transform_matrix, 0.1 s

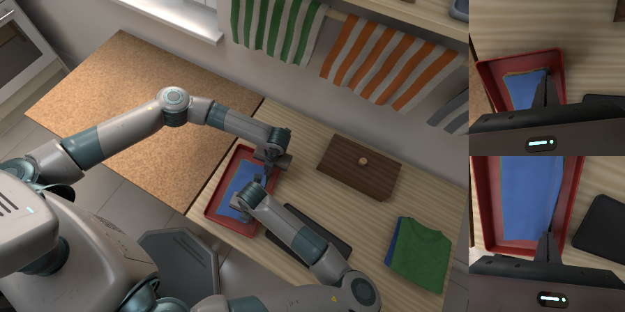R 431 -191 801, 1 0 -100, 24 -97 0, 2. L 623 -144 801, 0 1 -100, 24 -97 -1, 3. Base. Camera 232 -290 1779, 33 27 -90, 62 -78 -1
right matrix: 0.971 0.238 0.006 0.431 0.238 -0.971 0.002 -0.191 0.007 -0.001 -1.000 0.801; gripper: 0.002
left matrix: 0.972 0.236 0.000 0.623 0.236 -0.972 0.007 -0.144 0.001 -0.007 -1.000 0.801; gripper: 0.003
base: 0.000 0.000 0.000

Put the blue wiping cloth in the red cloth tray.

right matrix: 0.971 0.239 0.007 0.430 0.239 -0.971 0.002 -0.190 0.007 0.000 -1.000 0.801; gripper: 0.024
left matrix: 0.972 0.236 -0.001 0.624 0.236 -0.972 0.008 -0.144 0.000 -0.008 -1.000 0.801; gripper: 0.025
